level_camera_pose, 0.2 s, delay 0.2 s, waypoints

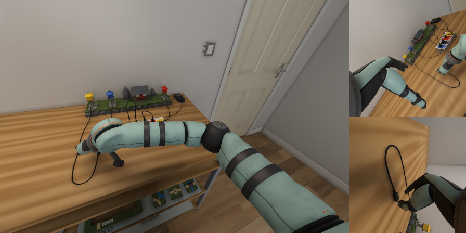R -272 374 280, -19 77 61, -95 1 -31, 12, tips 13 22 104, 13 57 105, 5 37 62. L -348 96 162, 0 100 0, 10 0 -100, 81, tips 13 10 103, 18 -89 104, 3 -90 105. Base. Camera 407, 4 59 80, 100 -6 0
R432594320481577561405501469012t500500500i500500500m500500500 L413524290500600500510500400081t500500500i500500500m500500500 B500500500

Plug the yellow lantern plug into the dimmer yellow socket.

R432600320481577561405501469012t501500500m500499500 L413524291
